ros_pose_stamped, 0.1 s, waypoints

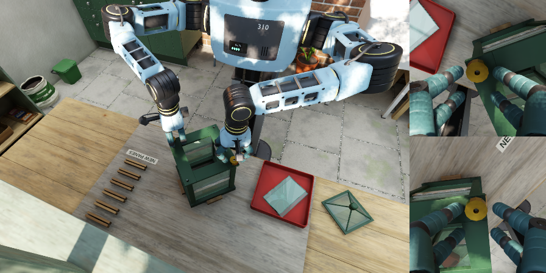R 483 -144 222, 0 0 -100, -80 -60 0, 35, tips 18 -25 131, 19 26 131, -19 25 131, -19 -25 131. L 485 53 223, 0 0 -100, 37 -93 0, 34, tips 18 25 131, 19 -25 131, -19 -25 131, -19 25 131. Camera 846 125 810, -54 -25 -80, -35 93 -5
right_pose: {position: {x: 0.4825, y: -0.1435, z: 0.2218}, orientation: {x: 0.894, y: -0.447, z: -0.002, w: 0.001}}
right_gripper: {position: 0.0346}
right_thumb: {thumb_x: 0.0185, thumb_y: -0.0253, thumb_z: 0.1314}
right_index: {index_x: 0.0186, index_y: 0.0255, index_z: 0.1307}
right_middle: {middle_x: -0.0186, middle_y: 0.0246, middle_z: 0.1310}
right_ring: {ring_x: -0.0186, ring_y: -0.0247, ring_z: 0.1310}
left_pose: {position: {x: 0.4851, y: 0.0530, z: 0.2226}, orientation: {x: -0.982, y: -0.191, z: 0.002, w: 0.000}}
left_gripper: {position: 0.0342}
left_thumb: {thumb_x: 0.0183, thumb_y: 0.0255, thumb_z: 0.1306}
left_index: {index_x: 0.0186, index_y: -0.0249, index_z: 0.1315}
left_middle: {middle_x: -0.0186, middle_y: -0.0247, middle_z: 0.1312}
left_ring: {ring_x: -0.0186, ring_y: 0.0248, ring_z: 0.1310}

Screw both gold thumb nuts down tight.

right_pose: {position: {x: 0.4753, y: -0.1537, z: 0.2211}, orientation: {x: 0.993, y: -0.114, z: -0.002, w: 0.001}}
right_gripper: {position: 0.0342}
right_thumb: {thumb_x: 0.0185, thumb_y: -0.0252, thumb_z: 0.1315}
right_index: {index_x: 0.0186, index_y: 0.0252, index_z: 0.1306}
right_middle: {middle_x: -0.0186, middle_y: 0.0244, middle_z: 0.1314}
right_ring: {ring_x: -0.0186, ring_y: -0.0244, ring_z: 0.1314}
left_pose: {position: {x: 0.4932, y: 0.0436, z: 0.2230}, orientation: {x: -0.855, y: -0.519, z: 0.003, w: 0.000}}
left_gripper: {position: 0.0345}
left_thumb: {thumb_x: 0.0183, thumb_y: 0.0253, thumb_z: 0.1306}
left_index: {index_x: 0.0186, index_y: -0.0247, index_z: 0.1315}
left_middle: {middle_x: -0.0186, middle_y: -0.0251, middle_z: 0.1311}
left_ring: {ring_x: -0.0186, ring_y: 0.0252, ring_z: 0.1309}
